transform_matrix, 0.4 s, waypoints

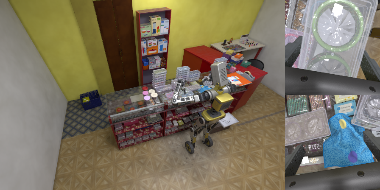R 429 -190 1084, 50 0 -87, 0 -100 0, 110. L 370 243 1068, 2 -34 -94, -100 -7 0, 99. Base. Camera -841 1189 2359, 71 -21 -68, -32 -95 -5
right matrix: 0.867 0.002 0.498 0.429 0.000 -1.000 0.003 -0.190 0.498 -0.003 -0.867 1.084; gripper: 0.110
left matrix: 0.064 -0.998 0.021 0.370 -0.938 -0.067 -0.339 0.243 0.340 0.001 -0.940 1.068; gripper: 0.099
base: 0.000 0.000 0.000

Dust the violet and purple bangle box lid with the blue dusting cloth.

left matrix: 0.064 -0.998 0.021 0.370 -0.938 -0.067 -0.340 0.243 0.340 0.002 -0.940 1.069; gripper: 0.093
base: 0.008 0.000 0.000
